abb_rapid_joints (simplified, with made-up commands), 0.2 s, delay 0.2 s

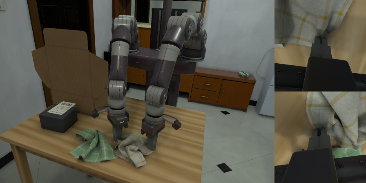R joints -18 70 9 64 0 37 -121, 538 -31 13, 0 0 -100, 64 76 0, 5. L joints -9 61 21 67 0 32 -99, 530 118 13, 0 0 -100, -95 30 0, 2. Torso joints 740. Base. Camera 1106 253 510, -86 -31 -41, -35 93 4
T_ROB_R: MoveAbsJ [-18.4,70.3,9.0,63.5,-0.2,37.4,-121.3], v10, fine, tool0;
T_ROB_R: g_MoveTo 5.0;
T_ROB_L: MoveAbsJ [-8.6,61.0,20.6,66.7,0.1,31.5,-99.3], v10, fine, tool0;
T_ROB_L: g_MoveTo 1.9;
Set_torso [740.0];
Set_base [0.0,0.0,0.0];

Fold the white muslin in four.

T_ROB_R: MoveAbsJ [-18.6,71.6,8.4,62.0,-0.2,38.4,-121.1], v30, fine, tool0;
T_ROB_R: g_MoveTo 0.0;
T_ROB_L: MoveAbsJ [-8.6,61.3,20.5,66.5,0.3,31.5,-99.4], v10, fine, tool0;
T_ROB_L: g_MoveTo 0.6;
Set_base [-0.1,-0.1,0.0];
